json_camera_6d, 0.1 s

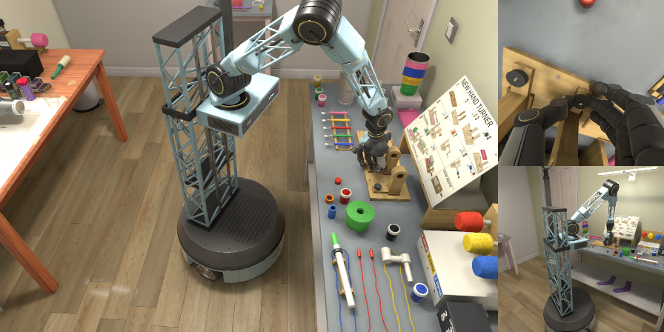R 509 -4 1517, 19 66 73, -31 -66 68, 21, tips 0 -23 175, 30 29 178, 0 22 177, -30 29 178. Base. Camera 1132, -3 -71 -70
{"arm": {"position": [0.509, -0.004, 1.517], "rotation": [-0.930, 0.359, -0.079, -0.314, -0.664, 0.678], "gripper": 0.021, "thumb": [0.000, -0.023, 0.175], "index": [0.030, 0.029, 0.178], "middle": [0.000, 0.022, 0.177], "ring": [-0.030, 0.029, 0.178]}, "base": [0.000, 0.000, 0.000]}

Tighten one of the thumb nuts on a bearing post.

{"arm": {"position": [0.507, -0.010, 1.525], "rotation": [-0.976, 0.200, 0.083, -0.084, -0.702, 0.707], "gripper": 0.006, "thumb": [0.000, 0.006, 0.161], "index": [0.030, 0.030, 0.178], "middle": [0.000, 0.009, 0.172], "ring": [-0.030, 0.029, 0.178]}, "base": [0.000, 0.000, 0.000]}
